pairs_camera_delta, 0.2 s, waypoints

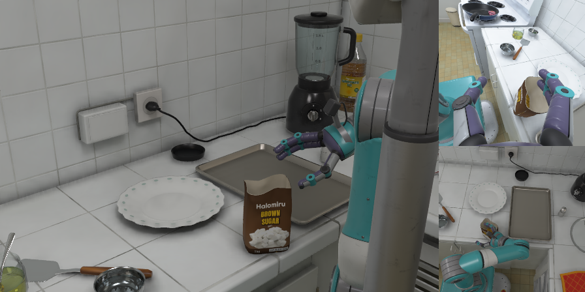R 134 37 926, -87 49 -2, -32 -55 77, 80, tips 0 -47 124, 10 48 124, -10 48 124. Camera 608, -1 -92 -39

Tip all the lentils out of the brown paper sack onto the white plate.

position x=+47 y=+34 z=+74 rotation rx=-6.0 ry=+7.3 rz=+9.7 grip=+9 thumb thumb_x=+0 thumb_y=-5 thumb_z=-2 index index_x=+0 index_y=+4 index_z=-2 middle middle_x=+0 middle_y=+4 middle_z=-2
